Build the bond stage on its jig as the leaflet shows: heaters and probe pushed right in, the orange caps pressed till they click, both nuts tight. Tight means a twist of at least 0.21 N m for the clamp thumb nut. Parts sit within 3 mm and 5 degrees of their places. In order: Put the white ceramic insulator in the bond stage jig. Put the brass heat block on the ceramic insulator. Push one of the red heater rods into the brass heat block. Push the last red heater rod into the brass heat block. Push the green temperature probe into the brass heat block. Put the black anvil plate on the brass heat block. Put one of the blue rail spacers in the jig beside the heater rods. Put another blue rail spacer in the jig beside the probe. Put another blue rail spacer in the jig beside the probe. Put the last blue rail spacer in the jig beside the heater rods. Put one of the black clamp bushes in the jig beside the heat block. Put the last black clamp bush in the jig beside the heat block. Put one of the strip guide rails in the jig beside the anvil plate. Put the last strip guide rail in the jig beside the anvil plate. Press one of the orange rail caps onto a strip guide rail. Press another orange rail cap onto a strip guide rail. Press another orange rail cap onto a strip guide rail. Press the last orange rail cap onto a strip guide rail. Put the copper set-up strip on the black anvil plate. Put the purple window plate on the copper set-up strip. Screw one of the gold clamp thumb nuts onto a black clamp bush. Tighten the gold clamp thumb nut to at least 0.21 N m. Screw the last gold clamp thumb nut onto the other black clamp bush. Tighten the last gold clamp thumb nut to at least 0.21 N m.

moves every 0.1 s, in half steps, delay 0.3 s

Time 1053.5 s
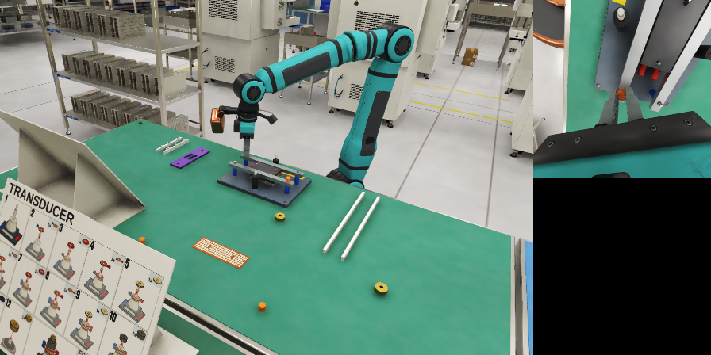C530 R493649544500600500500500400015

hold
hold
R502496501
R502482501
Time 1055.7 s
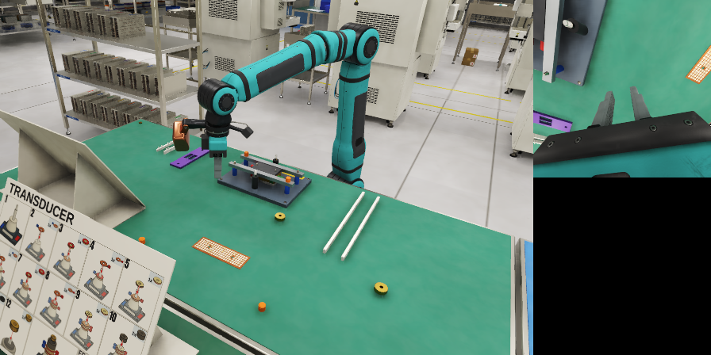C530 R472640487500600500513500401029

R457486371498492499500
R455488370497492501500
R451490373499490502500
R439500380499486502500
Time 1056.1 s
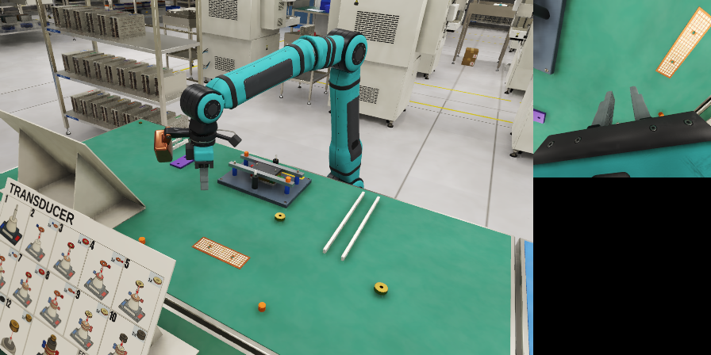C530 R465638468500600501518500402029

R426514392500480500500
R410532420500474500500
R400550446498470499500
R395562477497468501500
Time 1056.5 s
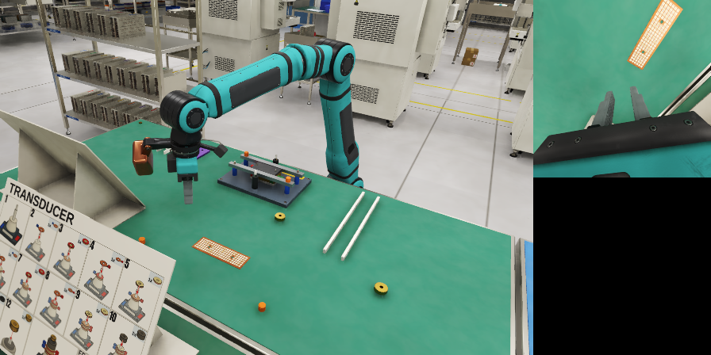C530 R457637449500600500524500403029

R396568498497468501500
R413560508499472502500
R437546511500478500500
R460528509500486500500
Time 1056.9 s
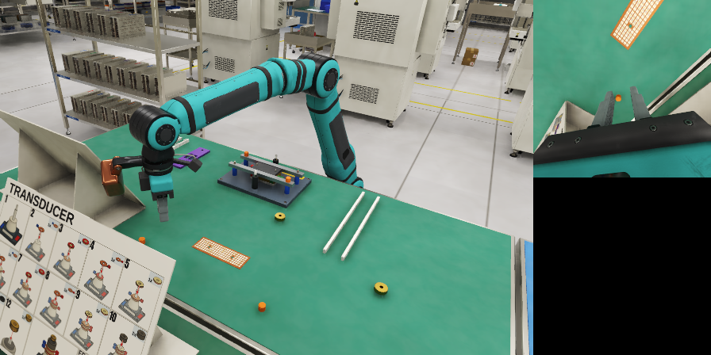C530 R442644440500600500538500408029

R479514505
R489504504499496502500
R496500503
hold
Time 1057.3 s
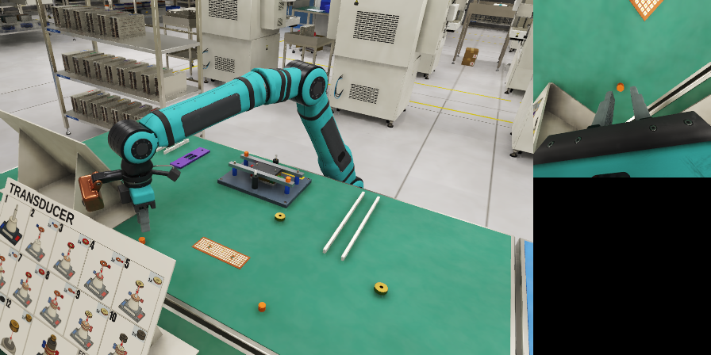C530 R432652441501600500549500413029

hold
hold
R499514502
R497532501
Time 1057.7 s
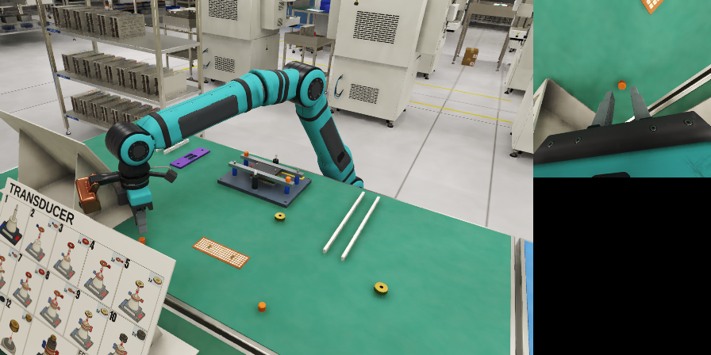C530 R431653441500600500550500413029

R497548501
R499550502
R501544503
R501536503
R502524501
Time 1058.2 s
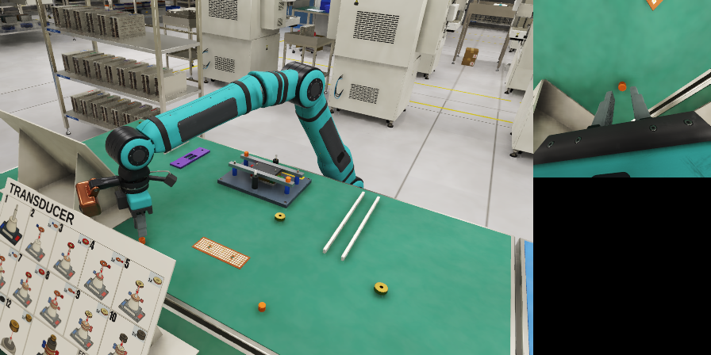C530 R430657441500600500550500413029

hold
hold
hold
hold
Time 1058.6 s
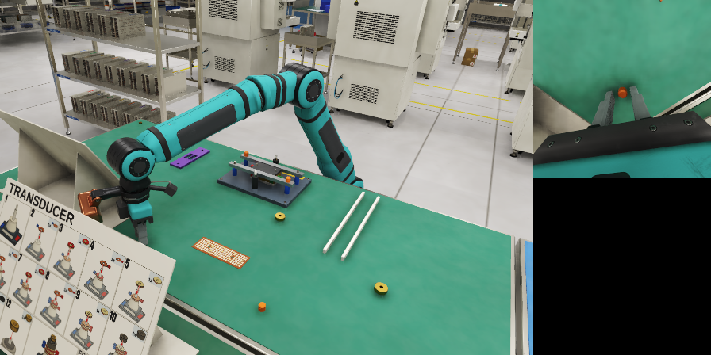C530 R430663441500600500550500413029

R501496503500500500471
hold
hold
hold
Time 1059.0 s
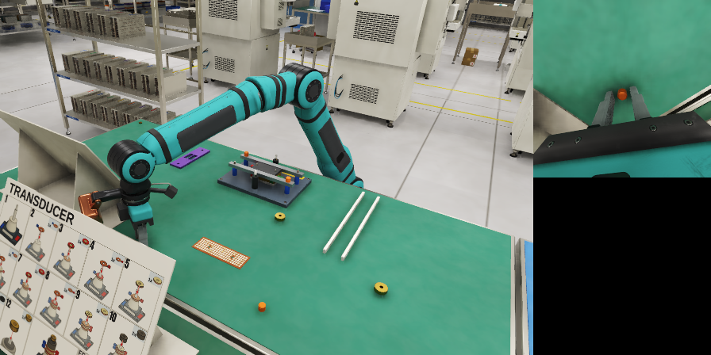C530 R430664441500600500550500413021

R504496502
R511488505
R523482512
R552478526
R579478544
R600474559
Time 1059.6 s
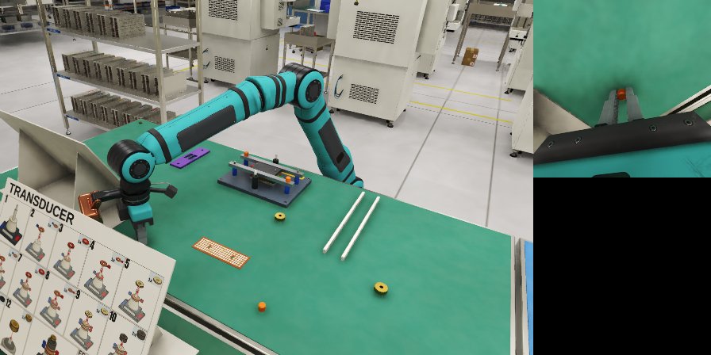C530 R430663442500600500550500413015

R608470571
R606464579
R598458586
R589456595
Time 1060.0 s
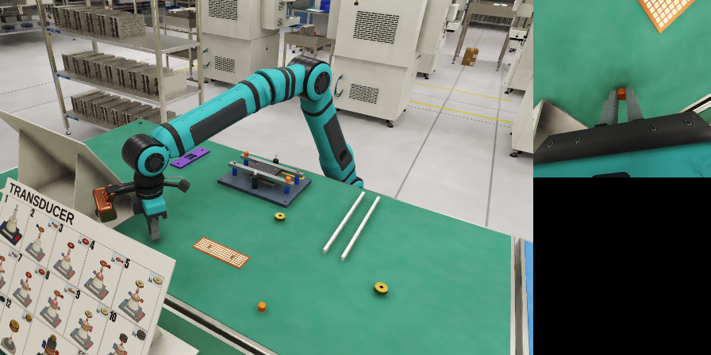C530 R441660448500600500550500413015

R580456604
R573460614
R566466620
R561470624
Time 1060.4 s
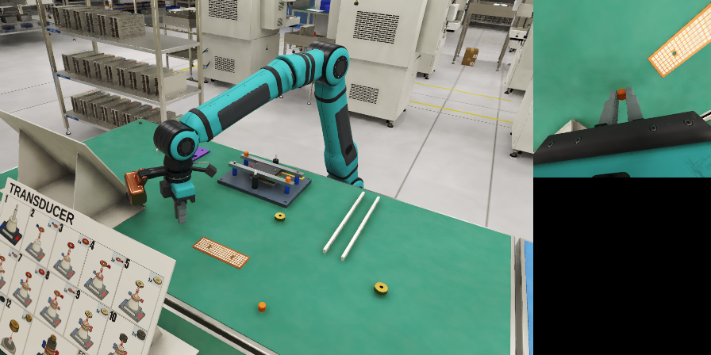C530 R456655461500600500550500413015

R556476626
R553478627
R552480629
R550482630
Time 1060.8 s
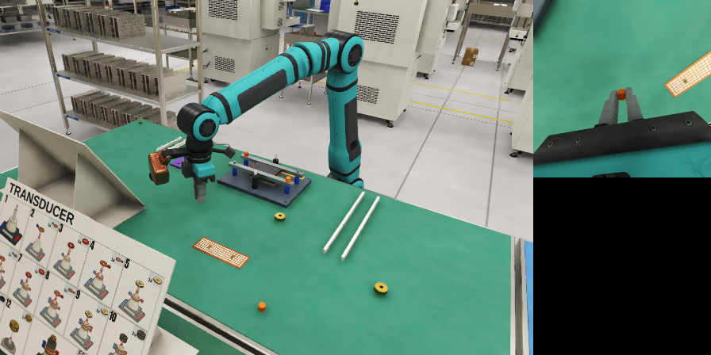C530 R465650478500600499550500413015

R549484631
R547484630
R547486630
R546486628
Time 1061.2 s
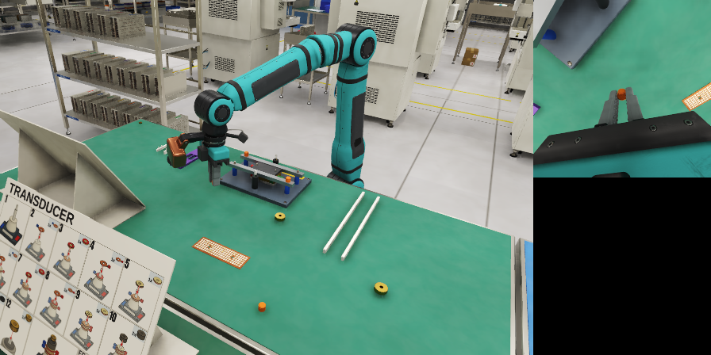C530 R473647497500600499550499413015

R542486622
R535488600
R528492574
R519494547
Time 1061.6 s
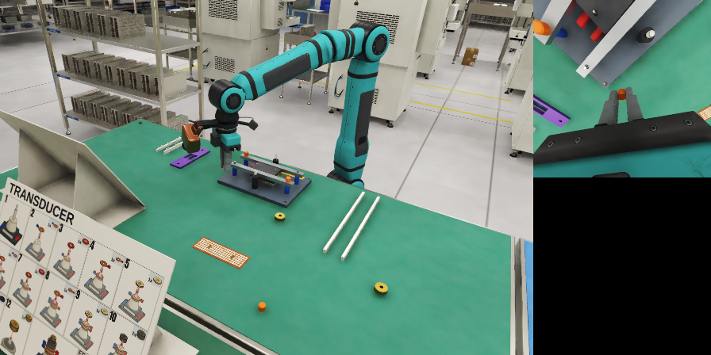C530 R479646517500600499550499413015

R511496528
hold
hold
R503498504
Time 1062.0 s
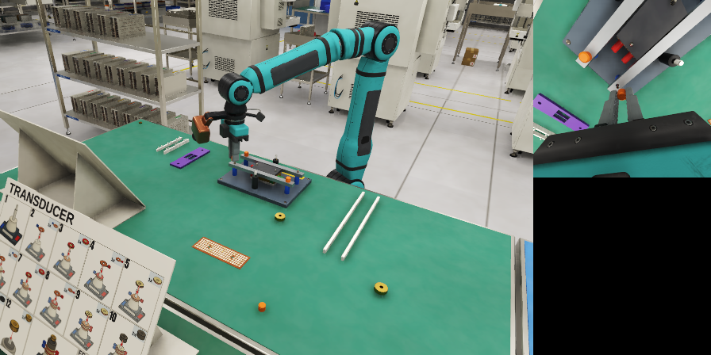C530 R483645528500600500550500413015

hold
hold
hold
hold
R500500500
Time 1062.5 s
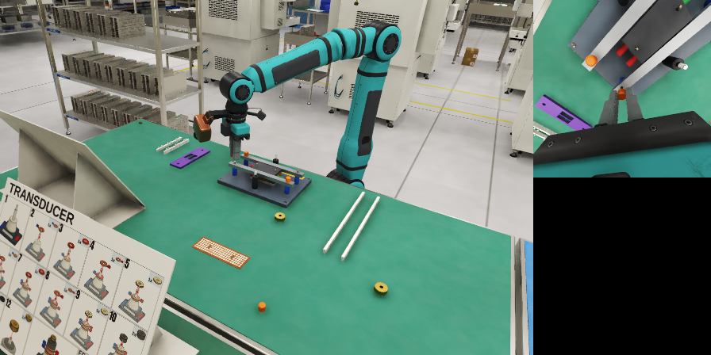C530 R484645529500600500550500413015

R500502500
R500506500
R500510500
R502512501
R502514501
R502514501
R502514501
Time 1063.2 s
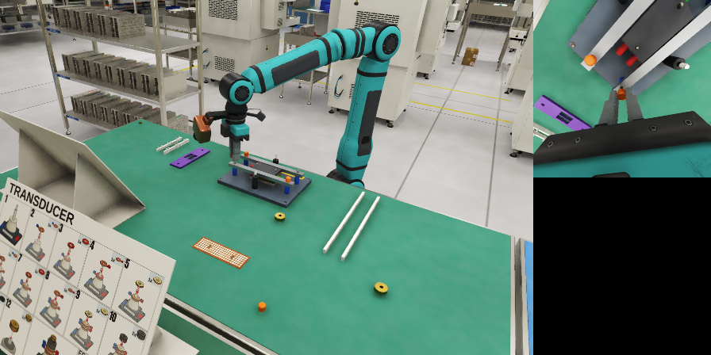C530 R483646529500600500550500413015

R502514501
R502514501
R502512501
hold
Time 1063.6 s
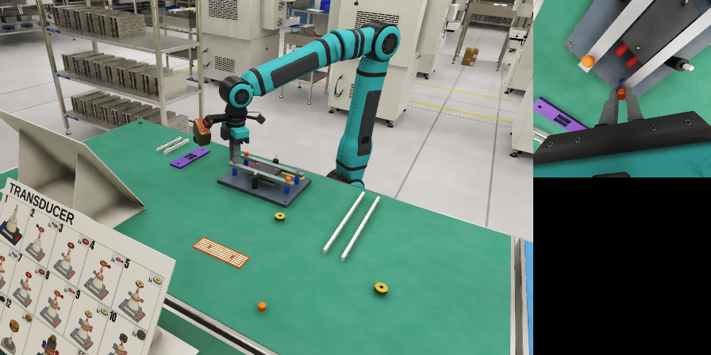C530 R483648529500600500550500413015

R502506501
R499500502
R499498502
hold
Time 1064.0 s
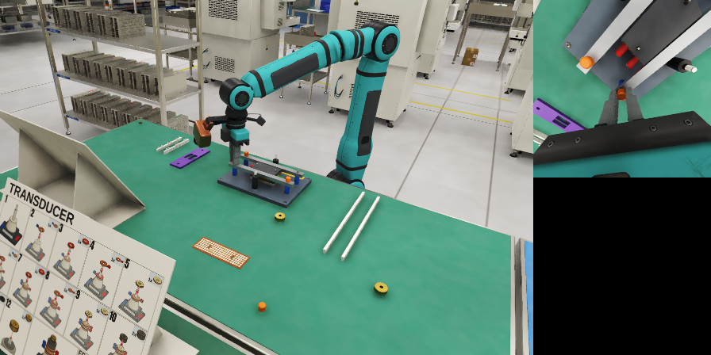C530 R484649529500600500550500413015

hold
hold
R502498501500500500500
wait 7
R502498501500500500514
hold
hold
hold
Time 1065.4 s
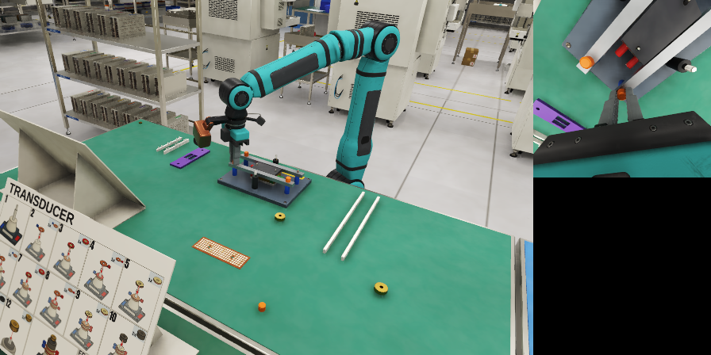C530 R484649529501600500550500413023

R501492503
R501478503499500502500
R502462496
R506450479499498502500
R511446450500494500500
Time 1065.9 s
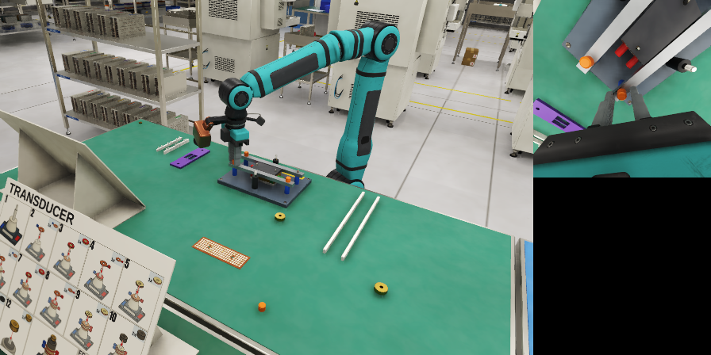C530 R483649529501600500550500413029

R519452407500488500500
R525460369500484500500
R532472342500478500500
R534482327500476500500
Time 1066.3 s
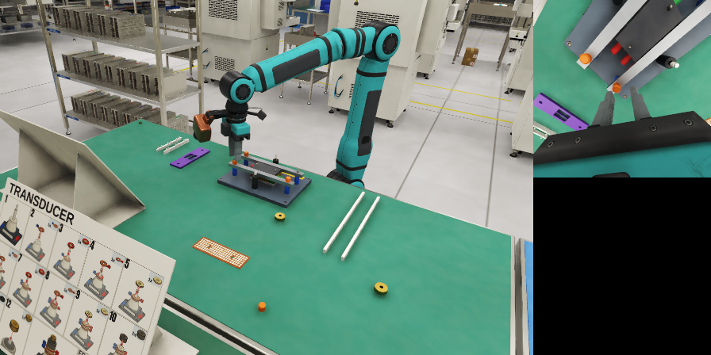C530 R484641523500600500552500414029

R535490321500472500500
R536494319498470499500
R536496319498466499500
R537496317498466499500
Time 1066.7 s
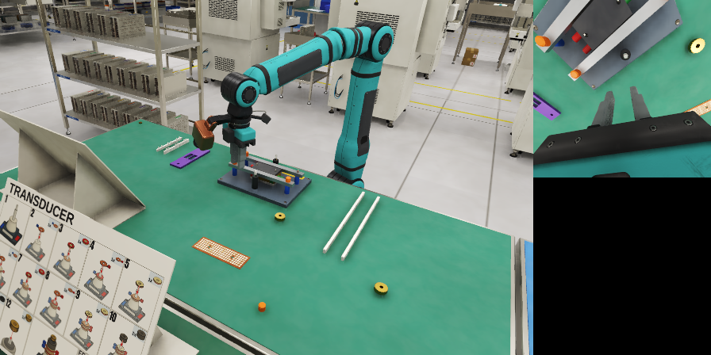C530 R489638498500600501561501421029

R537498317498464499500
R537498317498464499500
R537498317498464499500
R537498317498464499500
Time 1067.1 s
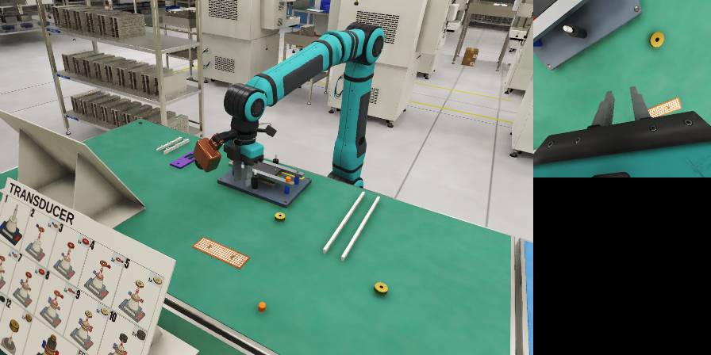C530 R494638471500600501574501433029

R537498317498464499500
R536500319498464499500
R536504319498466499500
R536508319498468499500
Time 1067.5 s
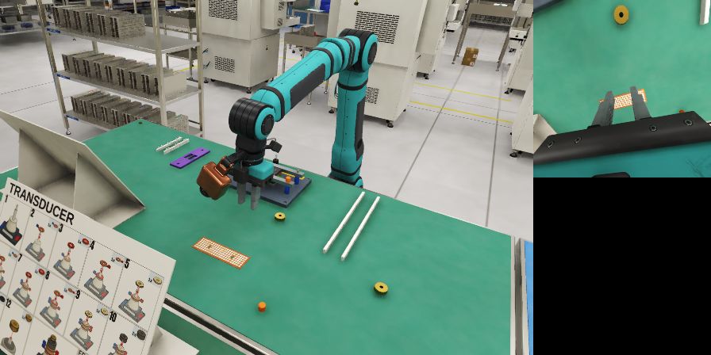C530 R499638444500600501586500448029

R536518319498472499500
R535530325497474501500
R531550343497478501500
R527564368500482500500
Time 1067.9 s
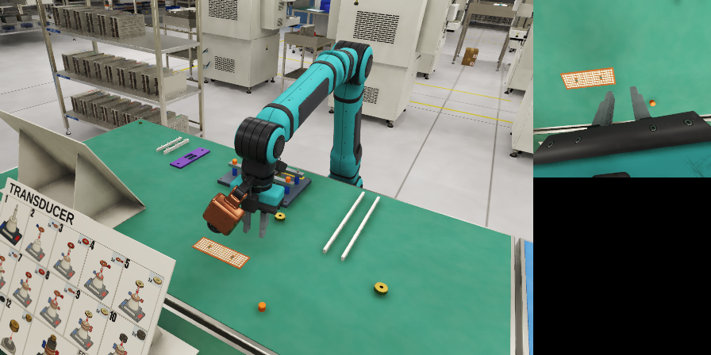C530 R504639417500600501593500464029

R519564409
R511556445
R506536474
R504522491497500501500
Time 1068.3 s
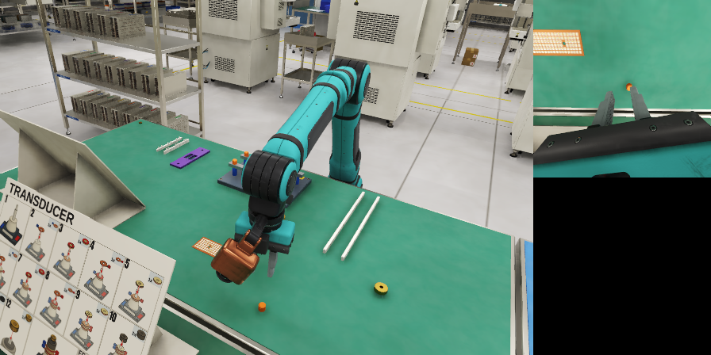C530 R508647395500600501596500473029

hold
hold
hold
hold
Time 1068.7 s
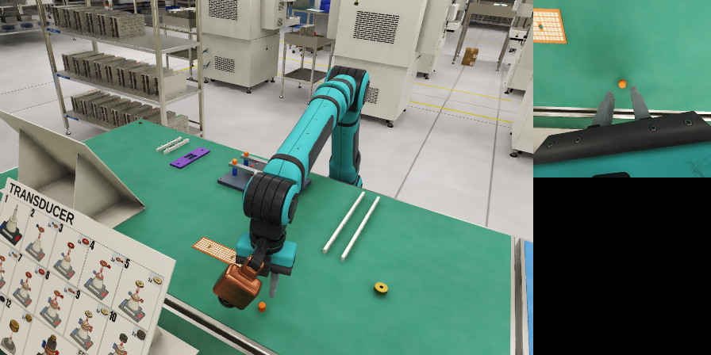C530 R508652391500600500597500474029

hold
R502516501
R501534503
R501548503
R501550503
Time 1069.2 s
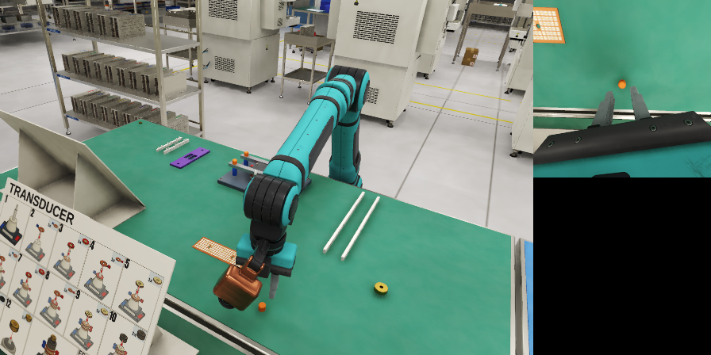C530 R508653392500600500597500474029

R503544504
R502536501
R502522501
R502512501
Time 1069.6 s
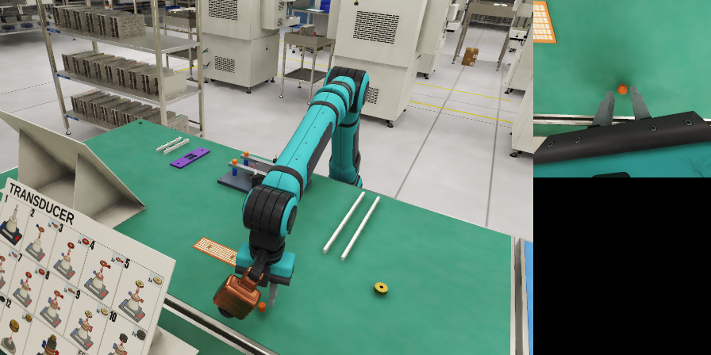C530 R508660392500600500597500474029

hold
hold
hold
hold
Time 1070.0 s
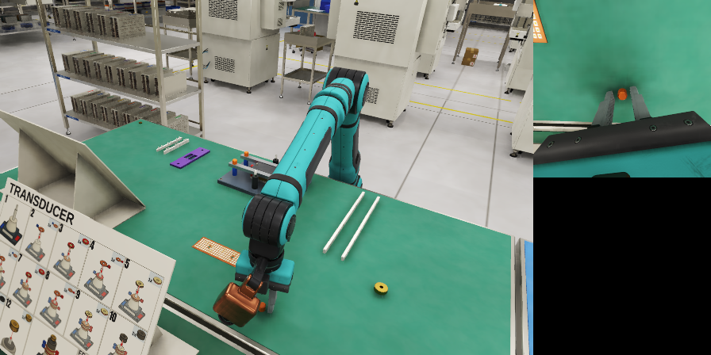C530 R508664392500600500597500474029

R502496501500500500471
hold
hold
hold
R504488502
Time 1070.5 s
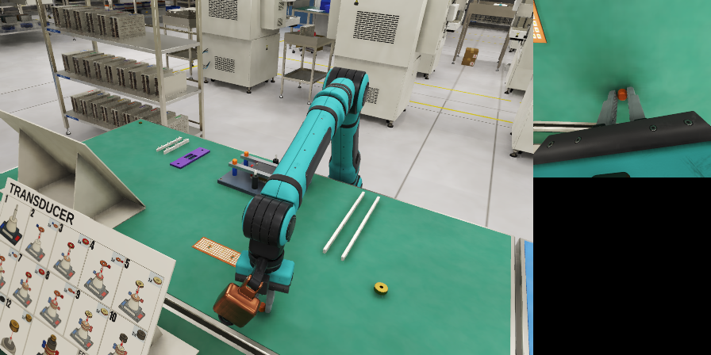C530 R508664392500600500597500474015

R503470504
R506440514
R508408533500502500500
R515390568500504500500
R524392605500508500500
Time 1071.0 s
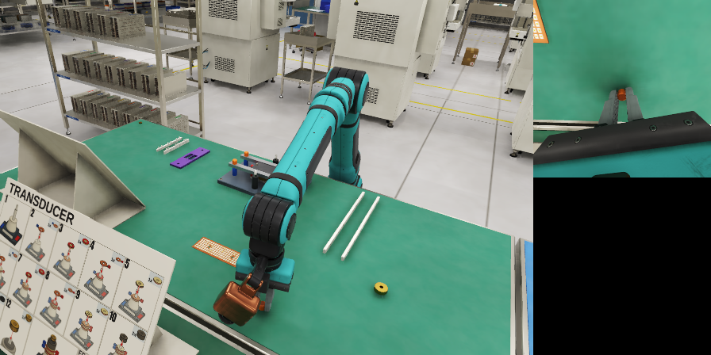C530 R508661392500600500597500474015

R532410639500508500500
R536434661500510500500
R539454673500510500500
R540472681500512500500
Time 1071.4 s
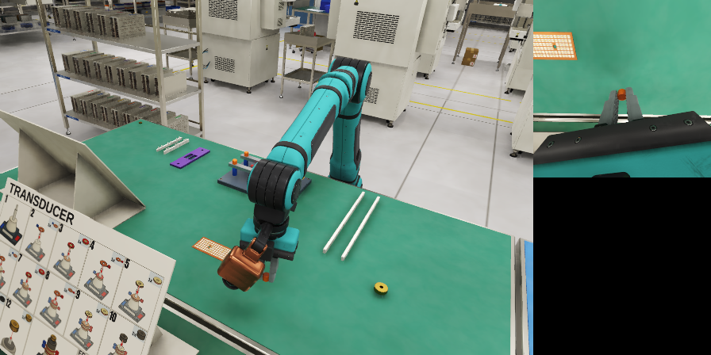C530 R511646404500600500596500471015

R541484683502512501500
R543492684502512501500
R543496684502512501500
R541498683501512498500
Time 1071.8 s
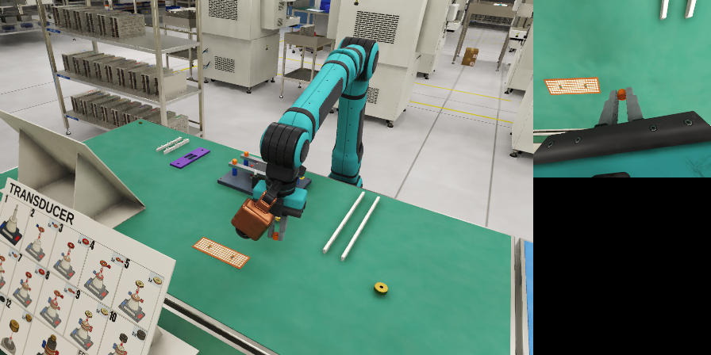C530 R517640431500600499594500466015

R541498683501512498500
R541498683501512498500
R541498683502512501500
R543500684502512501500
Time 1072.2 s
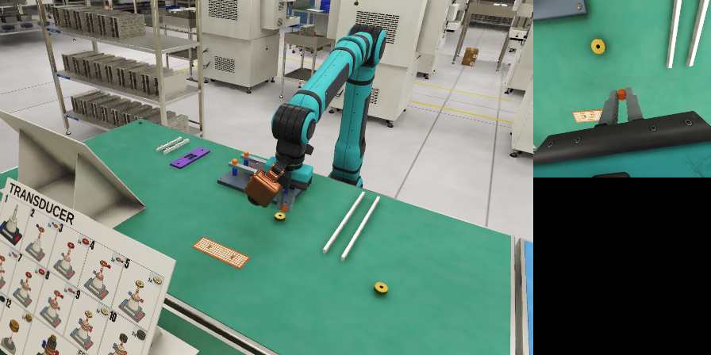C530 R523640458500600499592500460015

R541500683502512501500
R541502683502510501500
R539506678502508501500
R537512668502508501500
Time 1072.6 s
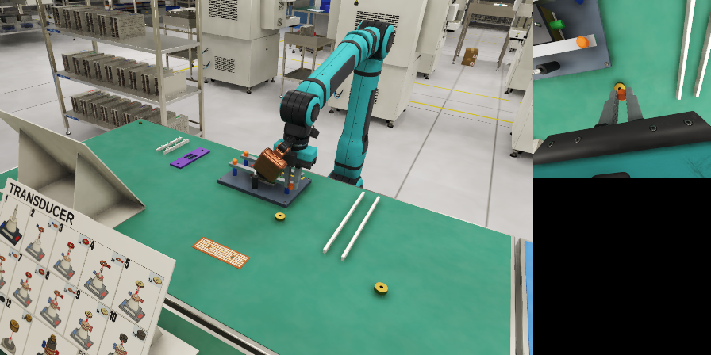C530 R529640485500600499589500454015

R533516641
R525518606
R515516568
R508514538
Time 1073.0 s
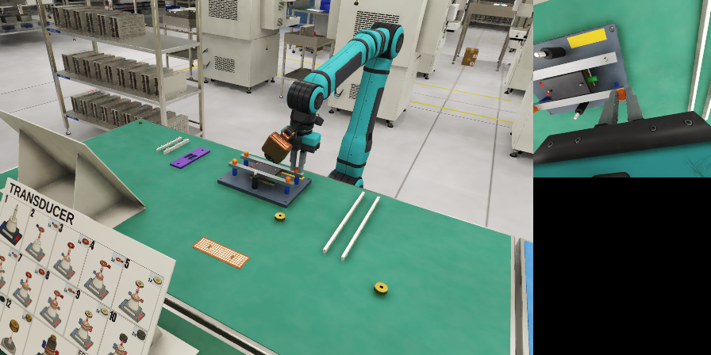C530 R534642511500600499587500450015

R504508520
hold
hold
hold
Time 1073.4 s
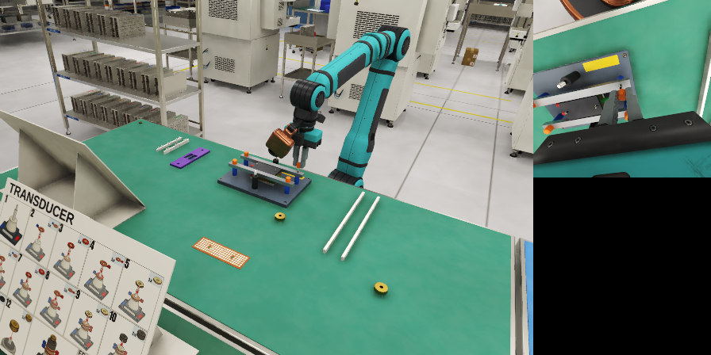C530 R536644519500600500586500450015

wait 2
R499500502
R499502502
R499506502
R499508502
R499512502
R502514501
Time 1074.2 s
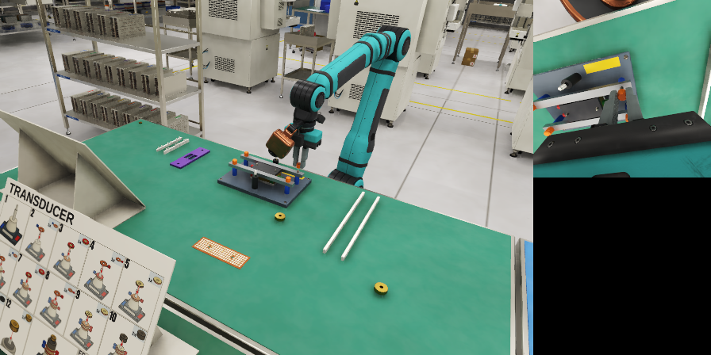C530 R536645519500600500586500450015

R502514501
R502514501
R499514502
R499516502
